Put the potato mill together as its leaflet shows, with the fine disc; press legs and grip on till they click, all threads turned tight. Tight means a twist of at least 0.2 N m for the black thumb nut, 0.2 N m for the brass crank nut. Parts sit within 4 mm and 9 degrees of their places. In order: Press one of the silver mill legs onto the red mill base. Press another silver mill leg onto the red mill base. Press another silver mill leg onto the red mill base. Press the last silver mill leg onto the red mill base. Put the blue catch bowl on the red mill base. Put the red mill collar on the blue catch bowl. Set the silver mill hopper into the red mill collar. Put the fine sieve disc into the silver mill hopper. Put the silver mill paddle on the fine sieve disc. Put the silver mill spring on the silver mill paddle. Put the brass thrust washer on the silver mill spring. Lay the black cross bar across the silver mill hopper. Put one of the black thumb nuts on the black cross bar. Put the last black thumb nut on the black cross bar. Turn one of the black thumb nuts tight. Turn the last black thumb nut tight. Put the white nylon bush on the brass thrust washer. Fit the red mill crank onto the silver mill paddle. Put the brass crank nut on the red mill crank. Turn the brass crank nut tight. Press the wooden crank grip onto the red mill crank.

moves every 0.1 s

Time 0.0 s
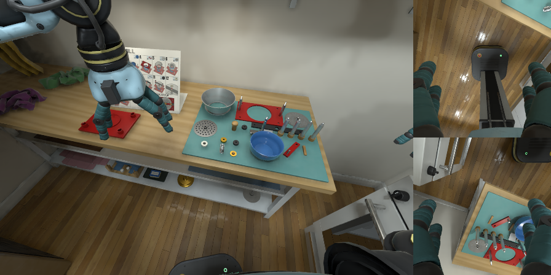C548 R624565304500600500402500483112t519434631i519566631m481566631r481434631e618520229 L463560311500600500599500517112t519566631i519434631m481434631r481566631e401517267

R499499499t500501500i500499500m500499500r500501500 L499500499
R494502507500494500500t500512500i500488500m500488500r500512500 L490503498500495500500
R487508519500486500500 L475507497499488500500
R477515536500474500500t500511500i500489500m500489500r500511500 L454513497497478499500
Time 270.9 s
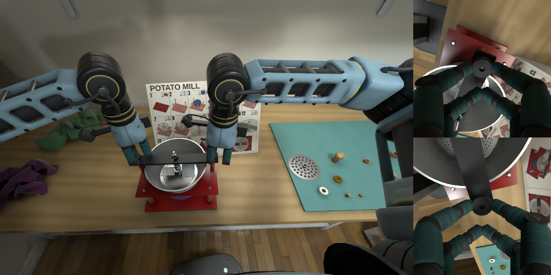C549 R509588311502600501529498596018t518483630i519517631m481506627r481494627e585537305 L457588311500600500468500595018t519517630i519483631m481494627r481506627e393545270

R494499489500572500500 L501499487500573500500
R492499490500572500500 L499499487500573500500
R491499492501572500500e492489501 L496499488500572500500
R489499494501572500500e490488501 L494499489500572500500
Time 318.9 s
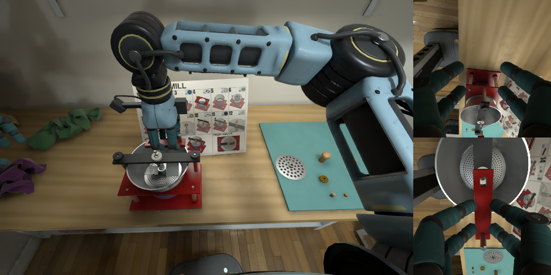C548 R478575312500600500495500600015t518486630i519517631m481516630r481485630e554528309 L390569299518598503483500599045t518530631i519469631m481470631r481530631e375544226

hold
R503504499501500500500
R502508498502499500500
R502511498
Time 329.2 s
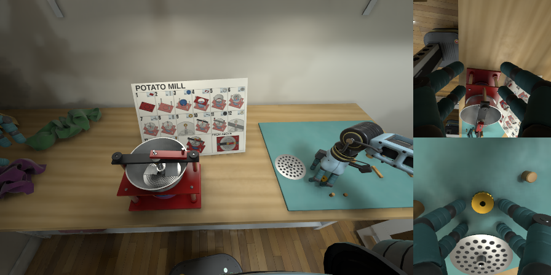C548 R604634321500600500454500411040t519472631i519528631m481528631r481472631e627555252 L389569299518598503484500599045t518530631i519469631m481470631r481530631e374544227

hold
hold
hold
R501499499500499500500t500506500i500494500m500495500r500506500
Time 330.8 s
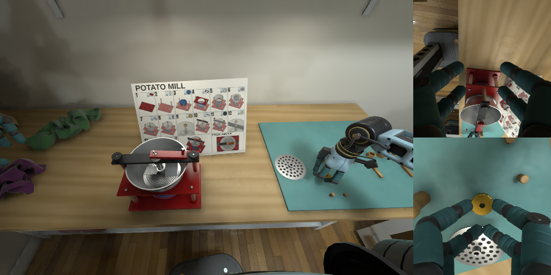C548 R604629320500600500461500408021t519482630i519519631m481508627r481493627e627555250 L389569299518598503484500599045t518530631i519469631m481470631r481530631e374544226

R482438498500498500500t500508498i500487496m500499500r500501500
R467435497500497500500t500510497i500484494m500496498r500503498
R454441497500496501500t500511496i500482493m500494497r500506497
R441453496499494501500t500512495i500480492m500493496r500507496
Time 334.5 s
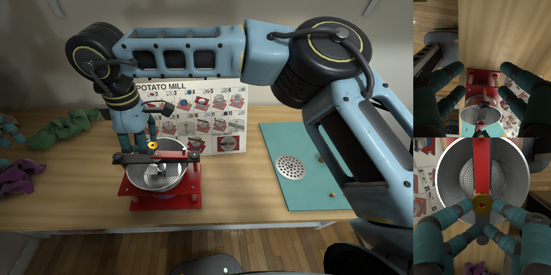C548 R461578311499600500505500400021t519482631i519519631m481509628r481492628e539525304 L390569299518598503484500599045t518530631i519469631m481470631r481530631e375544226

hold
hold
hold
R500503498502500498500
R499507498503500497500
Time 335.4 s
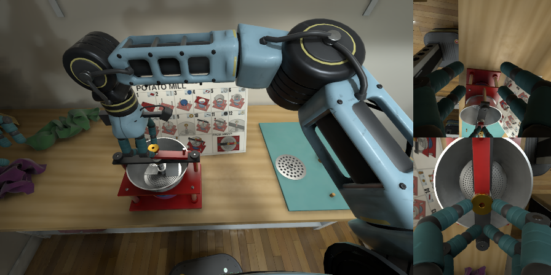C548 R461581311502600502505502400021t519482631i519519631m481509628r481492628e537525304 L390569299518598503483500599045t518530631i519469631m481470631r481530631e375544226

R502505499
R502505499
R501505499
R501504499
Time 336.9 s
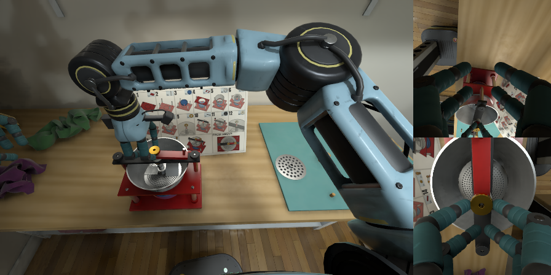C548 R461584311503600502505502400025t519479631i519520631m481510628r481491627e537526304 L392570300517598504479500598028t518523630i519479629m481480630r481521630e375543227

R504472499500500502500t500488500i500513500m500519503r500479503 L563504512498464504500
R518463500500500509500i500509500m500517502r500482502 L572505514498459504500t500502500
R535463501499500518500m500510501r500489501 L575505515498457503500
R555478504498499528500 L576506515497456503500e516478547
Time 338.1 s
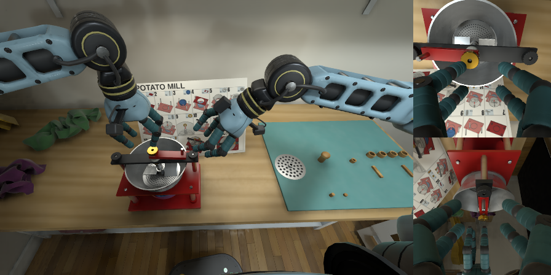C548 R498576314433574497505501400050t519467631i519533631m481533631r481468631e607544291 L461575316499600500401499489039t518528631i519473631m481473631r481527631e399526271

L510501502
hold
hold
hold
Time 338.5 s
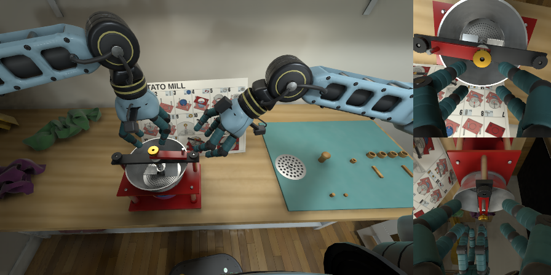C549 R499576314433574497505500400050t519467631i519533631m481533631r481468631e608544291 L464576316499600500402499483039t518528631i519473631m481473631r481527631e402526273

hold
L500500499
R499500499
R498500499 L499500499
hold
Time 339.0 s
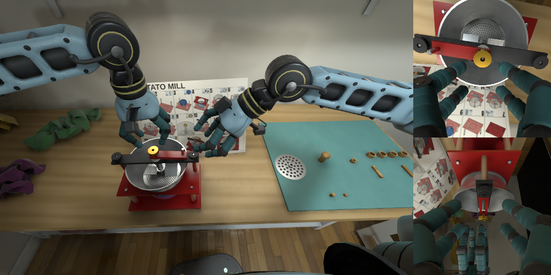C549 R499576314433575497505500400050t519467631i519533631m481533631r481468631e607544292 L464576316500600500401500483039t518528631i519473631m481473631r481527631e402526273

hold
hold
R494505498 L499505498
R489510498 L499511497
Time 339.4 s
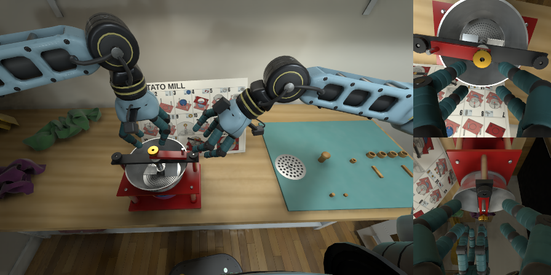C548 R497577314433574497505500400050t519467631i519533631m481533631r481468631e607544292 L464577316500600500401500483039t518528631i519473631m481473631r481527631e401526273

R486514498 L499515497
R485515498500500501500 L499515498500500499500
R485515498 L500513499
R485515498 L500512499
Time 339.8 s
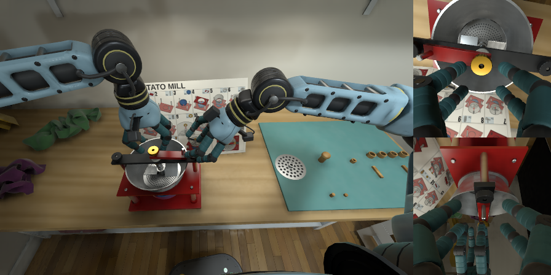C549 R493581313433574497505500400051t519467631i519533631m481533631r481468631e604546295 L464582316500600500401500483039t518528631i519473631m481473631r481527631e400528273

R486515498
R487514498 L500504498
R491509498
hold
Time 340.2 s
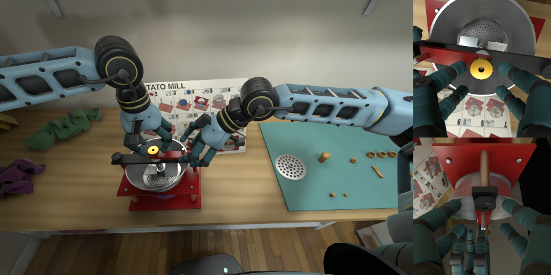C549 R488586313433574497505500400051t519467631i519533631m481533631r481468631e600547298 L464584316500600500401500483039t518528631i519473631m481473631r481527631e400529273

L500499499
R500500499500500500500
hold
Rm500494500r500506500
Rm500497501r500503501
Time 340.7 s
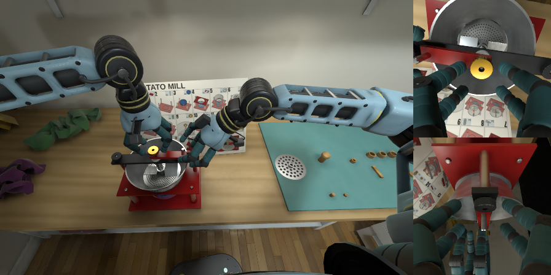C549 R488587313433574497505500400051t519467631i519533631m481532631r481468631e600547298 L464584316500600500401500483039t518528631i519473631m481473631r481527631e400529273

Rm500497501r500503501
Rm500496501r500503501
Rm500496501r500504501
Rm500495501r500505501
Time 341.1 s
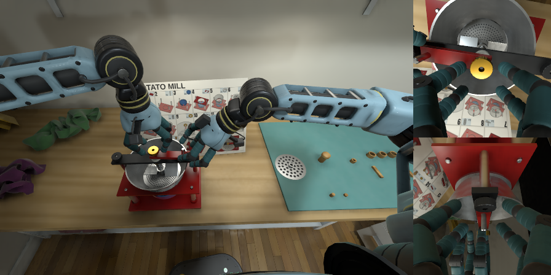C549 R488587313433574497505500400051t519467631i519533631m481527632r481473632e600547298 L464584316500600500401500483039t518528631i519473631m481473631r481527631e400529273

Rm500495500r500505500
Rm500494500r500506500
Rm500493499r500506499
Rm500494499r500506499
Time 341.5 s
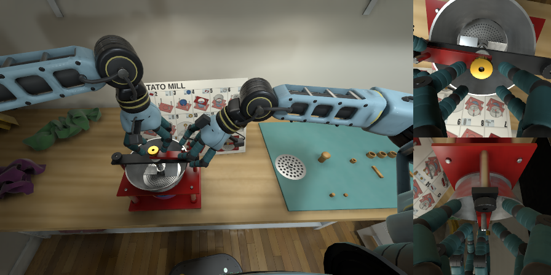C549 R488587313433574497505500400051t519467631i519533631m481520632r481479632e600547298 L464584316500600500401500483039t518528631i519473631m481473631r481527631e400529273

Rm500494499r500506499
Rm500494500r500506500
Rm500494500r500505500
Rr500504500
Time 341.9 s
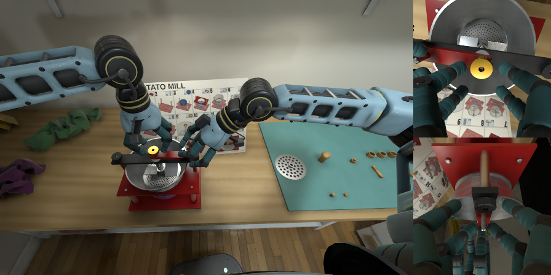C549 R488587313433574497505500400051t519467631i519533631m481514632r481486631e600547298 L464584316500600500401500483039t518528631i519473631m481473631r481527631e400529273

Lt500494500i500506500m500506500r500494500
L500500499500501500500t500488500i500512500m500512500r500488500
L501500499500502500500t500488500i500512500m500512500r500488500
L501500499500503500500t500498499i500504499m500505499r500495499
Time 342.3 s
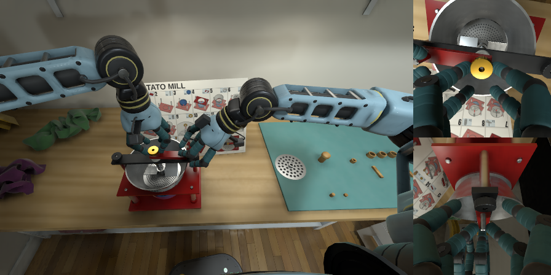C548 R488587313433574497505500400051t519467631i519533631m481513632r481487631e600547298 L464584316500600500401500484022t518518631i519480632m481483631r481517631e400529273

L501500499500504500500t500495497i500511496m500510496r500490496
L500500499500504500500t500489495i500519492m500516493r500484493
L500499499500504500500t500486494i500522490m500519491r500481491
L500499499500503500500i500521491m500513494r500487494
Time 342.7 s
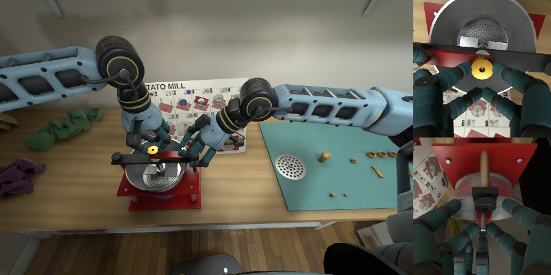C549 R488587313433574497505500400051t519467631i519533631m481513632r481487631e600547298 L465584316500600500401500488019t518518630i519482631m481494627r481506627e400529273

Rm500500499 L501499499500507500500t500485495i500522490m500510495r500490495
L504499498500526500500r500491496
L508499497500548500500m500509496e505502505
L510499496500565500500
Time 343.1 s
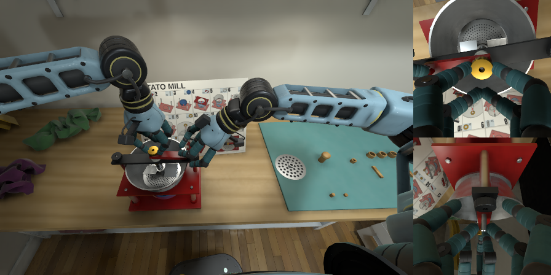C549 R488587313433574497505500400051t519467631i519533631m481513631r481487631e600547298 L466584316500600500403500524019t519517630i519482631m481494627r481506627e401530274

Rm500499500 L510499494500571500500
Rm500498500 L508499492500572500500
Rm500497500 L507499490500572500500
L504499488500572500500
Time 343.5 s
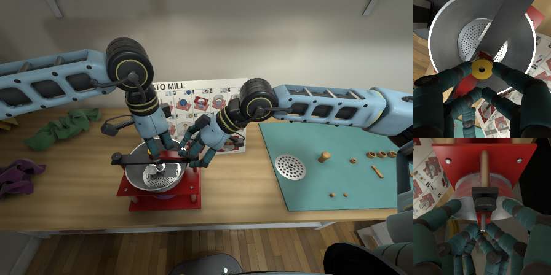C549 R488587313433574497505500400051t519467631i519533631m481512631r481487631e600547298 L469584313500600499455500590019t519517630i519482631m481494627r481506627e402533276

Rm500497500 L502499487500572500500
Rm500498500 L500499487500572500500e496506499
Rm500499500 L498499488500572500500e495506498
Rm500501499 L496499488500573500500e494506497
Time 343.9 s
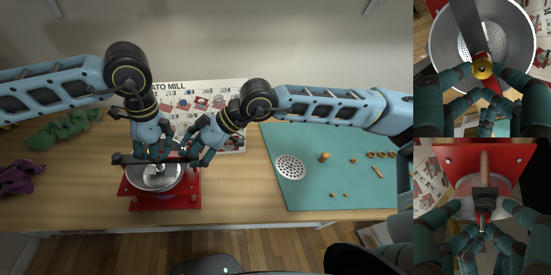C549 R488587313433574497505500400051t519467631i519533631m481511631r481487631e600547298 L469584310500600500539500592019t519517630i519482631m481494627r481506627e401535276

Rm500503499 L494499489500573500500e492508496
Rm500504499 L491499491500572500500e491508495
L490499493500572500500
L489499495500572500500
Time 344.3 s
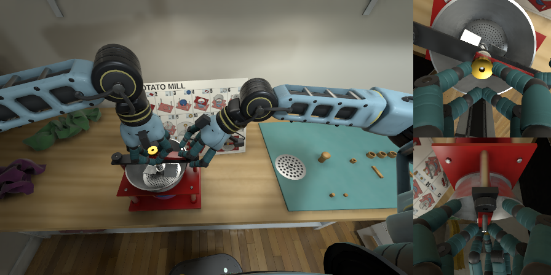C549 R488587313433574497505500400051t519467631i519533631m481515631r481487631e600547298 L467584307500600500592500540019t519517630i519482631m481494627r481506627e398538274

Rm500499500 L489499497500572500500
Rm500496501 L489498500500572500500
L489498502500572500500
L490499505500573500500e496504497
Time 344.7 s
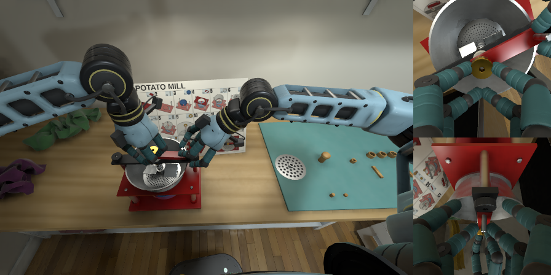C549 R488587313433574497505500400051t519467631i519533631m481513632r481487631e600547298 L463584307500600500584500446019t519517630i519482631m481494627r481506627e396541273

Rm500496500 L491499506500573500500
Rm500496499 L493499508501573500500
L496498509501572500500
Rm500499499 L498498510501572500500
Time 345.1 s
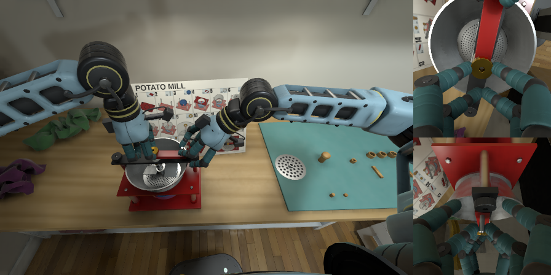C549 R488587313433574497505500400051t519467631i519533631m481510631r481487631e600547298 L460584311500600500514500401019t519517630i519482631m481494627r481506627e395543272

Rm500503499 L501498510500572500500
L503499509500573500500
Rm500504499 L505499508500569500500
Rm500503500 L504499505500548500500
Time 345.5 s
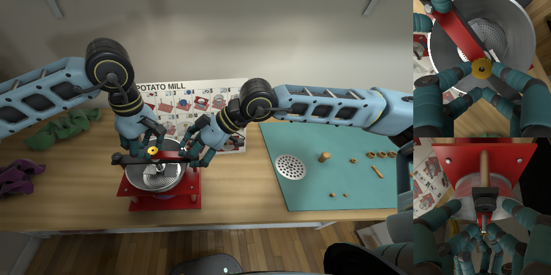C549 R488587313433574497505500400051t519467631i519533631m481514631r481487631e600547298 L461584314500600500435500424019t519517630i519482631m481494627r481506627e397545275

Rm500501500 L502498502500525500500
Rm500498501
R500499498m500496501
hold
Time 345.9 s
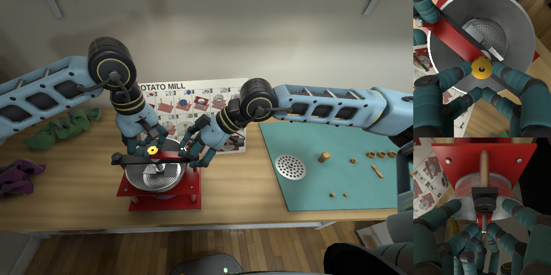C549 R488587313433574497505500400051t519467631i519533631m481514632r481487631e600547298 L462584315500600500426500433019t519517630i519482631m481494627r481506627e398546275

Rm500496500
Rm500495499
Rm500496498 L500498498
Rm500498498 L500497498
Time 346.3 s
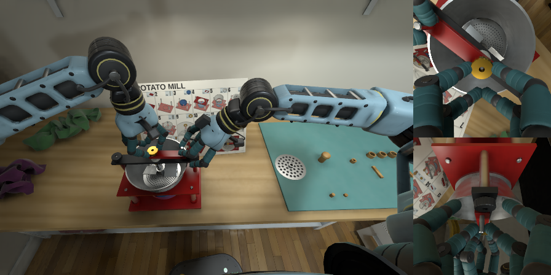C549 R488587313433574497505500400051t519467631i519533631m481510631r481487631e600547298 L462584315500600500426500433019t519517630i519482631m481494627r481506627e398546275

Rm500502499
Rm500504499
Rm500505500
Rm500502501
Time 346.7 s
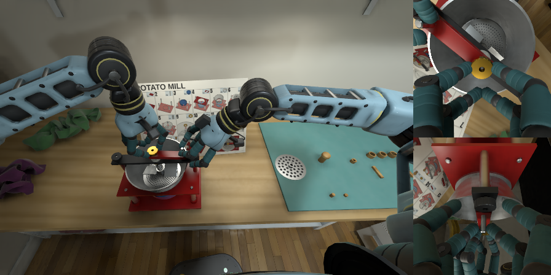C549 R488587313433574497505500400051t519467631i519533631m481514630r481487631e600547298 L462584314500600500426500433019t519517630i519482631m481494627r481506627e398546275

Rm500500501
Rm500498501
Rm500498500 L500498498500498500500t500489496i500519492m500508496r500492496
L498498495500478500500t500496499i500507498m500503499r500497499e497495497
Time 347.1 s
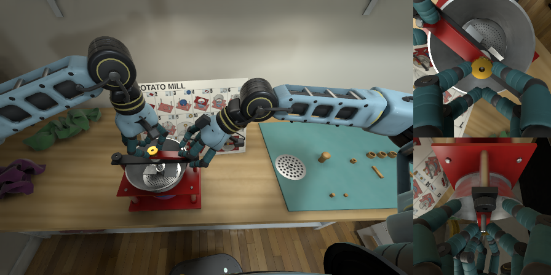C549 R488587313433574497505500400051t519467631i519533631m481513631r481487631e600547298 L462584314500600500426500432019t519517630i519482631m481494627r481506627e398545275

L496498492500455500500t500501500i500499500m500499500r500501500
L495498489500436500500t500503500i500497500m500497500r500503500
L497498488500429499500t500505500i500495500m500495500r500505500
L499499488500427500500t500508500i500493500m500487502r500512502
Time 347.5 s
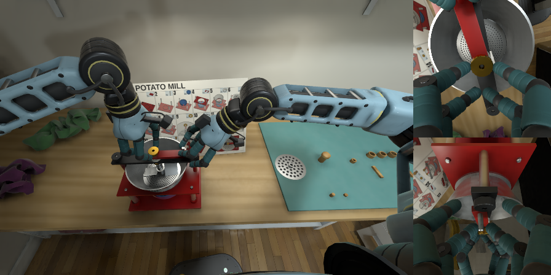C548 R488587313433574497505500400051t519467631i519533631m481513631r481487631e600547298 L460583312500600500481500402026t519521631i519478631m481492627r481509627e396544273

L502500488500427500500i500494500m500486503r500514503
L504500488500427500500t500502500i500498500m500488503r500512503e499493498
L506500489500427500500m500492502r500508502e499491498
L508499491500427500500r500505501
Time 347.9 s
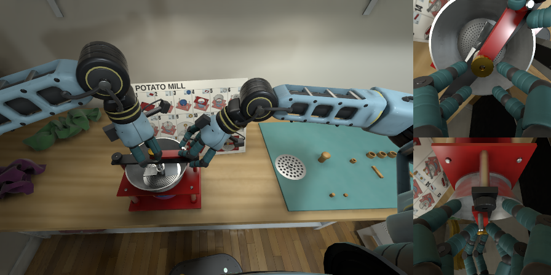C549 R488587313433574497505500400051t519467631i519533631m481513631r481487631e600547298 L462583308500600500571501430035t519525631i519474631m481477630r481523630e395542272

L510500493500427500500m500497501r500503501
L511499495500426500500
L511500498500426500500
L511499500500427500500
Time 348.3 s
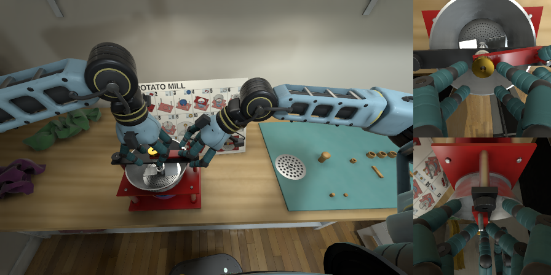C549 R488587313433574497505500400051t519467631i519533631m481513631r481487631e600547298 L466583307499600500599501510035t519525631i519474631m481475631r481525631e397539274

L511499502501427500500e509489505
L510499504501427500500
L508500506500427500500
L506500508500427500500
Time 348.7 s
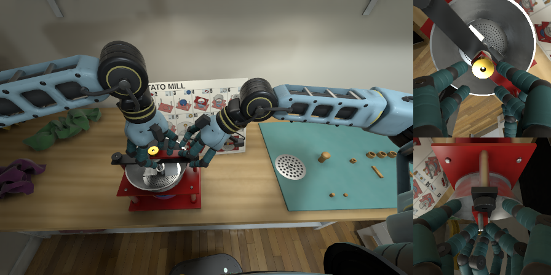C548 R488587313433574497505500400051t519467631i519533631m481513631r481487631e600547298 L469583309499600500556501583034t519525631i519474631m481475631r481525631e400536275

L504500510500427500500
L502499510501427500500
L499499510501427500500e504491500
L496499509500427500500e502490498
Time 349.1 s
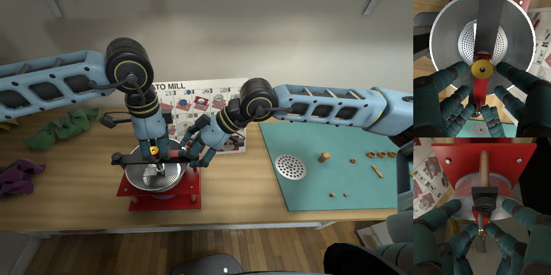C549 R488587313433574497505500400051t519467631i519533631m481513631r481487631e600547298 L469583312500600500472500596034t519525631i519474631m481475631r481525631e402533276

L494499509500426500500
L492500507500427500500
L491499506501427500500
L489500503501427500500
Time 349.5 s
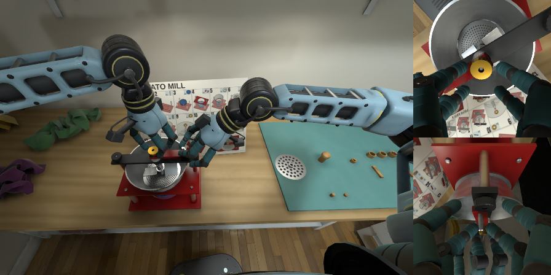C549 R488586313433574497505500400051t519467631i519533631m481513631r481487631e600547298 L467583315500600499413500549034t519525631i519474631m481475631r481525631e402530275

L489499501500429500500
L492500499500449500500
L496499499500472500500
hold
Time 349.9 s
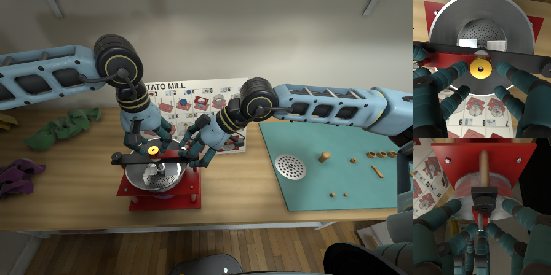C548 R488586313433574497505500400051t519467631i519533631m481513631r481487631e600547298 L464583316500600500401500485034t519525631i519474631m481475631r481525631e400529273

hold
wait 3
L500500499
L500501499
hold
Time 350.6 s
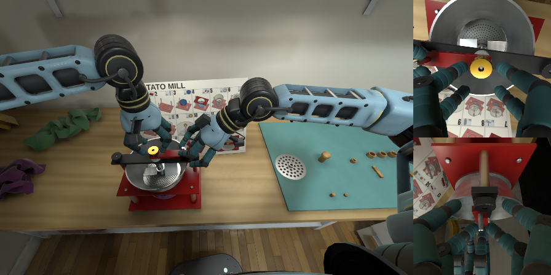C549 R488586313433574497505500400051t519467631i519533631m481513631r481487631e600547298 L464583316500600500401500484034t519525631i519474631m481475631r481525631e400529273

hold
hold
L500499499500501500500t500496500i500505500m500505500r500495500
L501499500500503500500i500504500m500503500r500496500
L501500500500504500500t500496499i500508498m500508498r500492498
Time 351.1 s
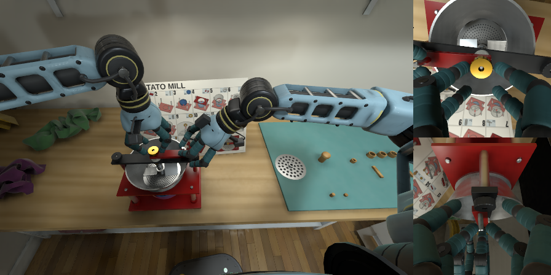C549 R488586313433574497505500400051t519467631i519533631m481513631r481487631e600547298 L464583316500600500401500485029t519522631i519477631m481478631r481522631e401529273

L501500499500504500500t500497500i500504500m500504500r500496500
L501500499500503500500t500496500i500504500m500504500r500496500
L501499499500503500500t500497501i500503501m500503501r500497501
L500499499500503500500t500502500i500499500m500504500r500496500
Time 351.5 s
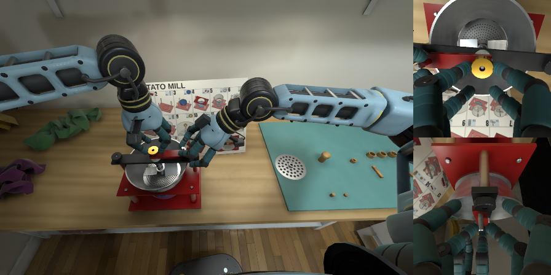C549 R488586313433574497505500400051t519467631i519533631m481513631r481487631e600547298 L465583316500600500401500490022t519519631i519481631m481483631r481517631e401529274

L501500498500507500500t500498499i500505498m500504499r500496499
L504500498500526500500t500491497i500514495m500511495r500489495
L507500497500549500500t500486495i500522491m500518491r500482491e504503505
L509499496500565500500t500486495i500522491m500517492r500483492e505504506
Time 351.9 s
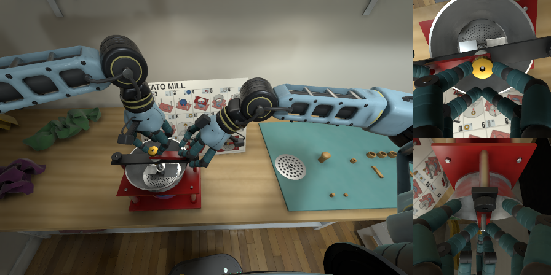C549 R488587313433574497505500400051t519467631i519533631m481513631r481487631e600547298 L466584316500600499403500526019t519518630i519483630m481494626r481506626e402530274

L510499494500571500500t500485495i500523491
Rm500499500 L508499492500572500500
L507499490500572499500
L504499488500572499500t500486495i500523490
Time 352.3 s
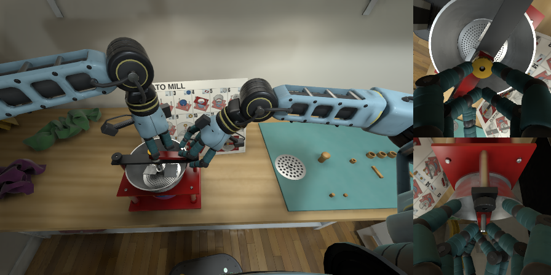C549 R488587313433574497505500400051t519467631i519533631m481513631r481487631e600547298 L469584313500600499456501590019t519518630i519482631m481494626r481506626e402532276

Rm500498500 L502499488500572500500
Rm500498499 L500500487501572500500
L498500488500572500500e495506498
L495499488500572500500e495505497
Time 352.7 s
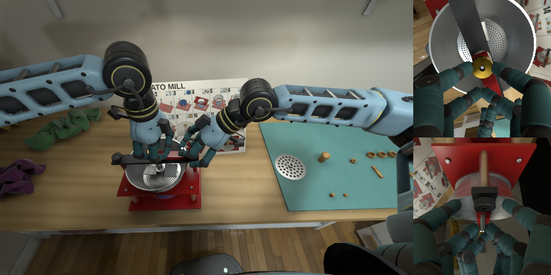C549 R488587313433574497505500400051t519467631i519533631m481512631r481487631e600547298 L469584310500600500530500595019t519518630i519483631m481494626r481506626e401535276

Rm500500499 L493499490500572500500e493506496
L491499491500572500500e493508496
Rm500501500 L490499493500573500500e491509495
Rm500501501 L489499495500572500500e492509495
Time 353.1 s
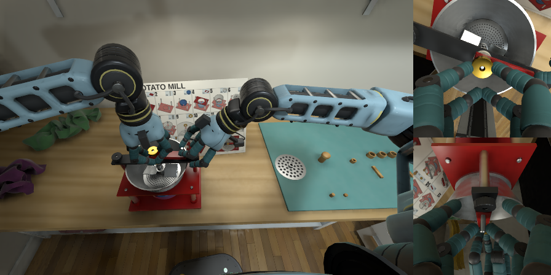C549 R488587313433574497505500400051t519467631i519533631m481512631r481487631e600547298 L466584307500600500596500528019t519518630i519483631m481494626r481506626e398538274

Rm500501501 L489499497500572500500e492509495
Rm500501501 L489499500500572500500e494508496
Rm500499500 L489499503500573500500e494506496
Rm500498500 L491499505500573500500
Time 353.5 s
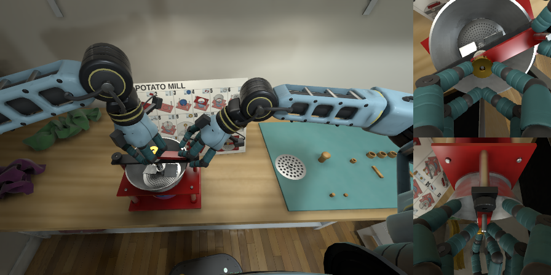C549 R488587313433574497505500400051t519467631i519533631m481514632r481487631e600547298 L463584307500600500589500455019t519518630i519482631m481494626r481506626e396540273

Rm500497499 L492499506500572500500
Rm500496499 L494499508500572500500
Rm500496498 L496499509500572500500
L498499510501573500500
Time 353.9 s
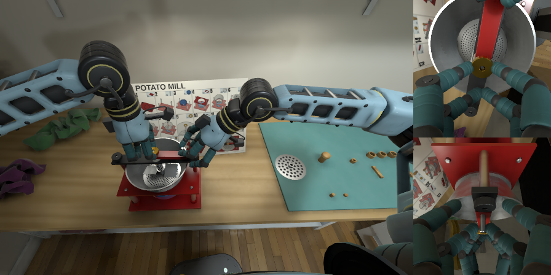C549 R488587313433574497505500400051t519467631i519533631m481511631r481487631e600547298 L461584310500600500524500403019t519518630i519482631m481494626r481506626e396543273

L500499510500573500500
Rm500500499 L503499509500572500500
Rm500502501 L505499508500568500500e508501507
Rm500504502 L504499505500548500500
